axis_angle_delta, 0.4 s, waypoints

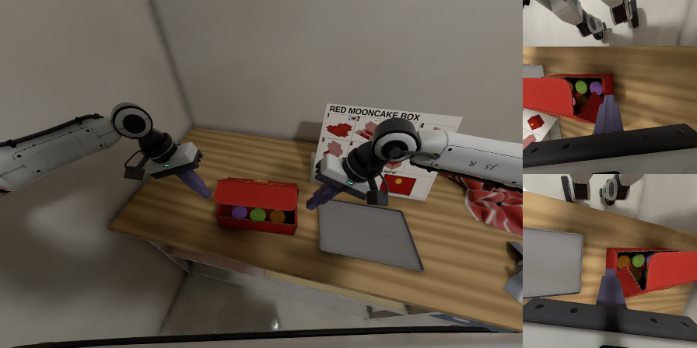R 412 -153 928, 10 33 -94, 24 91 35, 0. L 461 155 928, -2 -34 -94, 5 94 -34, 0. Base. Head -2 48. Camera 149 -2 1356, 67 -2 -74, -3 -100 0

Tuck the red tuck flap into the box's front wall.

right position: -0.4 -1.6 3.0; rotation: -0.18 -0.02 0.98 2.5
left position: 0.7 1.7 2.9; rotation: -0.22 -0.01 -0.98 2.6; gripper: 0.0
base: 0.0 0.0 0.0
